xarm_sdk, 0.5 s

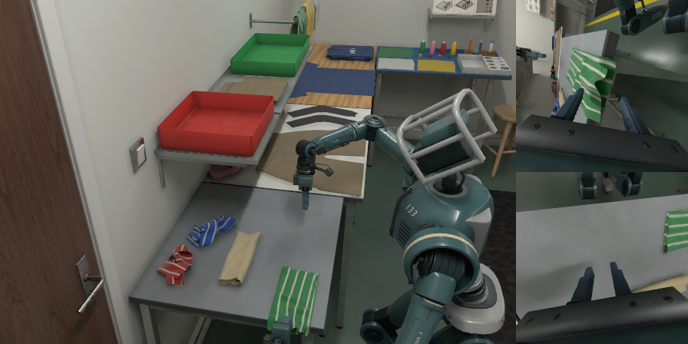R 457 -214 107, -4 24 -97, -9 97 24, 30. L 433 280 -3, 0 -88 -48, -1 48 -88, 65. Base. Camera 259 1213 1095, 22 -83 -51, -97 -24 -3
right.set_servo_cartesian([456.9, -213.9, 107.5, 166.0, -1.3, -174.6])
right.set_gripper_position(233)
left.set_servo_cartesian([433.0, 279.7, -2.7, -118.5, -0.7, -179.9])
left.set_gripper_position(501)
base.move(0.0, 0.0, 0.0)

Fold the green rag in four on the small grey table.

right.set_servo_cartesian([457.0, -213.9, 107.4, 166.0, -1.3, -174.6])
left.set_servo_cartesian([433.5, 273.0, -3.6, -118.4, -0.7, -179.8])
